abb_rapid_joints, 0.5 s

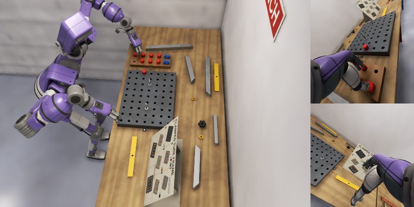R joints 92 108 -27 125 -76 82 -155, 346 -381 367, 0 0 -100, 100 0 0, 96, tips 15 -12 123, 21 106 124, 4 106 125, -13 107 122. L joints 63 104 -58 120 116 -33 -44, 372 356 94, 0 0 -100, -71 71 0, 49, tips 15 -15 124, 24 -79 125, 6 -79 125, -10 -40 66. Torso joints 403. Base. Camera 683 -1081 1529, -7 56 -82, 100 9 -2
T_ROB_R: MoveAbsJ [92.0,108.5,-26.7,124.6,-75.6,81.8,-154.9], vmax, fine, tool0;
T_ROB_R: g_MoveTo 96.0;
T_ROB_R: Set_thumb [14.9,-12.0,123.1];
T_ROB_R: Set_index [21.1,105.7,124.2];
T_ROB_R: Set_middle [4.0,106.3,125.3];
T_ROB_R: Set_ring [-12.5,106.7,121.6];
T_ROB_L: MoveAbsJ [62.6,103.6,-58.3,119.7,116.3,-33.3,-44.4], vmax, fine, tool0;
T_ROB_L: g_MoveTo 49.2;
T_ROB_L: Set_thumb [15.3,-14.7,124.3];
T_ROB_L: Set_index [24.2,-79.2,125.0];
T_ROB_L: Set_middle [6.3,-78.6,124.9];
T_ROB_L: Set_ring [-9.8,-40.4,65.8];
Set_torso [402.9];
Set_base [0.0,0.0,0.0];

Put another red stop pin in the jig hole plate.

T_ROB_L: MoveAbsJ [63.5,104.3,-64.0,116.5,122.7,-31.6,-54.7], vmax, fine, tool0;
T_ROB_L: Set_index [24.1,-79.3,124.9];
T_ROB_L: Set_middle [6.3,-78.6,124.8];
T_ROB_L: Set_ring [-9.9,-40.2,65.5];
Set_base [0.0,-0.1,0.0];
